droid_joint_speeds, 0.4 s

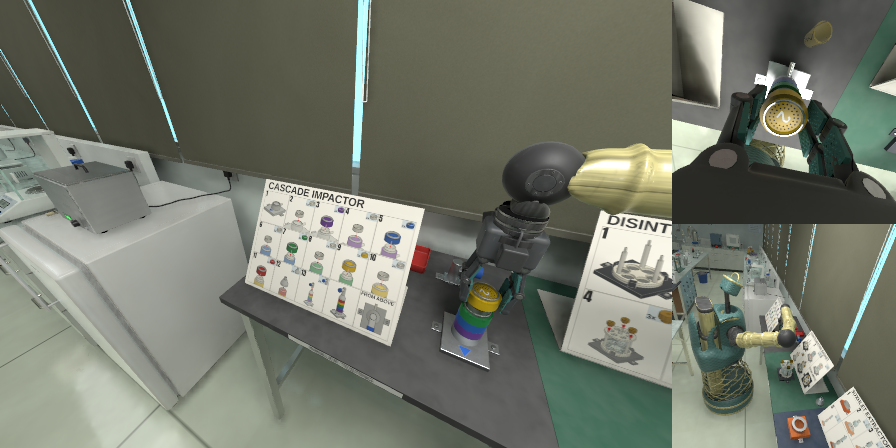R joints 149 58 56 133 -57 -85 83, 479 -228 143, 0 0 -100, -32 -95 0, 53. Torso joints 399. Base. Camera 139 12 472, 85 12 -51, 14 -99 0

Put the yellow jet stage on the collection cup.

[-0.03, 0.00, -0.05, 0.05, -0.07, 0.07, 0.02, 0.59, 0.000, 0.000, 0.000, 0.000]
